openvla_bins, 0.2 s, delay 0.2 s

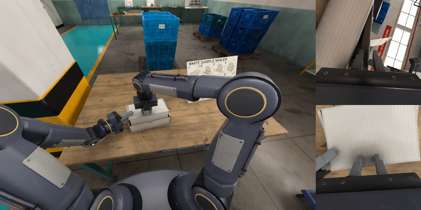R -63 37 590, -3 58 81, 97 -16 15, 29. L -152 56 604, 71 -39 58, -6 -86 -51, 21. Base. Camera 592, 0 -68 -73

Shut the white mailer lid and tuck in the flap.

128 131 130 128 128 128 68 104 132 111 128 128 128 48 128 128 128
